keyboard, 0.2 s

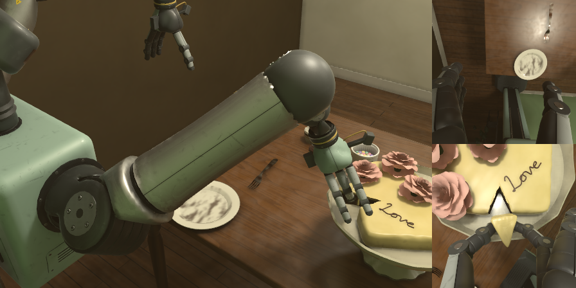R 277 669 773, 42 90 -8, -1 -9 -100, 24, tips 0 -21 145, 23 98 133, 0 20 147, -23 98 132. L -148 496 1165, 0 100 0, 77 0 -64, 126, tips 0 76 145, 23 -74 147, 0 -74 147, -23 -74 147. Camera 891, -2 56 83, 100 4 0

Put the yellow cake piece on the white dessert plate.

R> r1 s1 x2
